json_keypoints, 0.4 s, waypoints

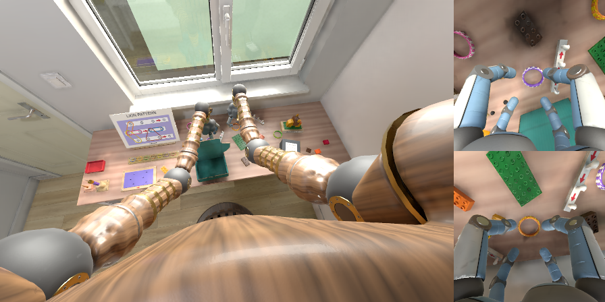R 755 -234 839, 0 0 -100, 86 52 0, 79, tips 0 -50 178, 48 0 178, 0 48 178, -48 0 178. L 682 -11 838, 0 0 -100, 29 -96 0, 82, tips 0 51 179, 51 0 179, 0 -51 179, -50 0 179. Base. Camera 98 -15 1795, 42 -9 -90, -22 -98 0
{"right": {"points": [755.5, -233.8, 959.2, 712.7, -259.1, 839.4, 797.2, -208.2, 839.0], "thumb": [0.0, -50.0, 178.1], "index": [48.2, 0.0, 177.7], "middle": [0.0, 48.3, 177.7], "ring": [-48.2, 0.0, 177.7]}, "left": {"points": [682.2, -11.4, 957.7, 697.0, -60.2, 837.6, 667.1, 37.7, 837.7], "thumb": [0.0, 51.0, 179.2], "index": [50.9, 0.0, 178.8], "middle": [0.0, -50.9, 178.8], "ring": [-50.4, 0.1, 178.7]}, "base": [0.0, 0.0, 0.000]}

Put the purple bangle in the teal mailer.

{"right": {"points": [754.9, -234.0, 906.6, 715.8, -258.7, 786.5, 794.7, -209.3, 786.7], "thumb": [0.0, -47.2, 178.1], "index": [44.0, 0.0, 178.5], "middle": [0.0, 44.0, 178.5], "ring": [-44.0, 0.0, 178.5]}, "left": {"points": [672.7, -18.8, 907.6, 687.9, -62.2, 787.6, 658.2, 25.0, 787.7], "thumb": [0.0, 44.4, 179.2], "index": [45.6, 0.0, 178.8], "middle": [0.0, -45.7, 178.8], "ring": [-45.3, 0.1, 178.7]}, "base": [0.0, 0.1, 0.000]}
